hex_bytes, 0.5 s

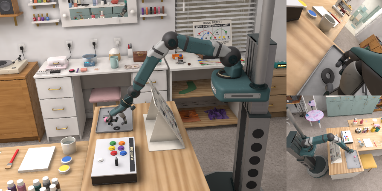R -196 875 1540, 1 100 0, -100 1 -3, 31, tips 15 15 109, 16 78 109, 7 44 74. Base. Camera 899, -2 41 91, 100 5 0

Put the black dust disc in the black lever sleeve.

8078298F7800800800AD58018037DA8077FC7D280080080B800800800
